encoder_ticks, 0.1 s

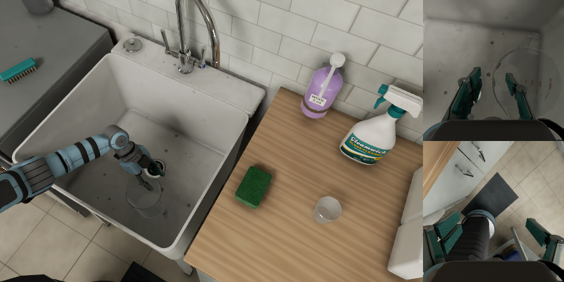R joints 69 1 46 1 -115 -1, 552 -211 962, 0 0 -100, 0 -100 0, 120. L joints 17 38 49 62 -68 -73, 394 445 678, 28 -29 -91, -64 -76 5, 50. Torso joints 323. Camera 470 -1 1709, 13 46 -88, 96 -28 0
2835,2062,2574,2059,736,2040,120,2237,2484,2609,2757,1280,1222,50,323

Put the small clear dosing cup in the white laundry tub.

2834,2062,2575,2059,736,2040,120,2196,2528,2741,2780,1235,1321,50,323
